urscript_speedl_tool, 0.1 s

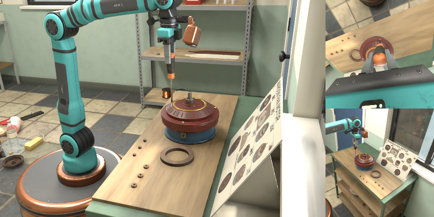R 15 335 1184, 0 100 0, 40 0 91, 31. Base. Camera 620, -1 41 91, 100 4 0

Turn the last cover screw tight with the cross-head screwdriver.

speedl(in_tool([0.006, 0.004, 0.001, 0.07, 0.02, 2.02]), a=5)
rq_move(255)
set_base([0.000, 0.000, 0.00])
